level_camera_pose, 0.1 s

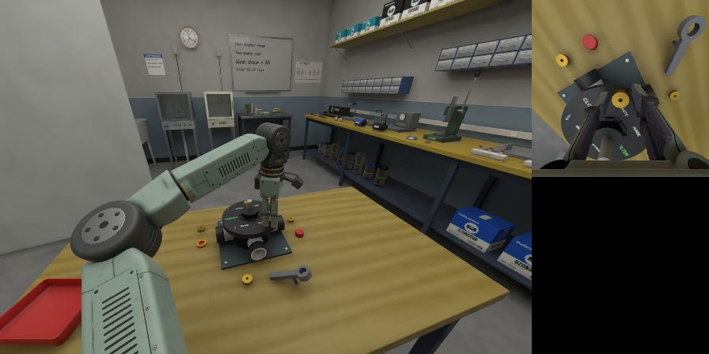R 17 355 466, 0 100 0, -21 0 -98, 35. Base. Camera 470, 0 43 90, 100 0 0
R504589367500600500479500402035 B500500500

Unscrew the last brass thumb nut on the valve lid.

R504589367500600500435500424035
